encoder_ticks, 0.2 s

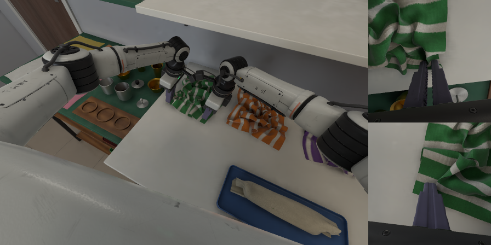R joints 72 -1 -85 50 -102 72 -30, 551 62 807, 4 21 -98, 99 -16 1, 0. L joints 75 22 -89 54 70 -83 -64, 599 245 806, 4 21 -98, -99 16 0, 8. Torso joints 376. Base. Head 18 55. Camera 137 22 1334, 55 18 -82, 31 -95 0
2863,2033,1082,2620,891,2863,1702,0,2899,2294,1035,2666,2845,1102,1324,8,376,0,0,2048,2254,2673

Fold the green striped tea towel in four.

2860,2037,1080,2634,893,2871,1712,15,2895,2291,1033,2658,2843,1107,1321,6,375,0,0,2048,2253,2673
